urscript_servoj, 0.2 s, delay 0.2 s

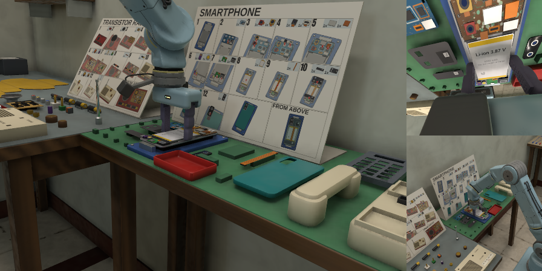R joints 11 32 5 102 -18 53 -18, 562 -63 34, 0 0 -100, 1 -100 0, 57. Torso joints 388. Camera 104 -597 222, 70 66 -28, 69 -72 4
servoj([0.1902, 0.5557, 0.0922, 1.7872, -0.3153, 0.9331, -0.3159])
rq_move(54)
set_torso([0.388])

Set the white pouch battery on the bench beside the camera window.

servoj([0.2275, 0.5640, 0.0908, 1.7115, -0.3343, 1.0131, -0.3859])
rq_move(88)
